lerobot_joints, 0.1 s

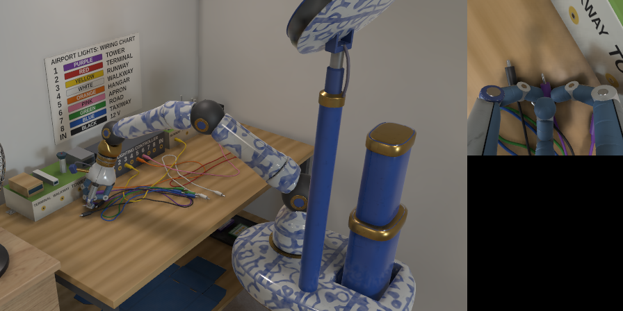R joints -22 49 -9 68 29 54 64, 650 250 1, 13 33 -94, 46 -85 -24, 15, tips 0 -11 133, 13 10 131, 18 -10 95. Torso joints 393. Base. Camera -513 1217 960, 49 -74 -46, -82 -57 4
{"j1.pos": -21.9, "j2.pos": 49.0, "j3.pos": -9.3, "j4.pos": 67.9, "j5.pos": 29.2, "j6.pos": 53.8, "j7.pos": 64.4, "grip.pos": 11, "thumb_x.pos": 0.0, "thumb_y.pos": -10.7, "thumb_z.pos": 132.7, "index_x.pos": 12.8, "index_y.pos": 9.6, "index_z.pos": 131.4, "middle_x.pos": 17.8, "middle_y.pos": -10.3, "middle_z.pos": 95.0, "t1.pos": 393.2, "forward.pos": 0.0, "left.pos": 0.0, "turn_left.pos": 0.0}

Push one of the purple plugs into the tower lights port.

{"j1.pos": -21.8, "j2.pos": 49.0, "j3.pos": -9.3, "j4.pos": 68.0, "j5.pos": 29.2, "j6.pos": 53.7, "j7.pos": 64.2, "grip.pos": 1, "thumb_x.pos": 0.0, "thumb_y.pos": -7.3, "thumb_z.pos": 130.0, "index_x.pos": 10.1, "index_y.pos": 6.1, "index_z.pos": 129.7, "middle_x.pos": 17.1, "middle_y.pos": -10.2, "middle_z.pos": 95.7, "t1.pos": 393.2, "forward.pos": 0.0, "left.pos": 0.1, "turn_left.pos": 0.0}
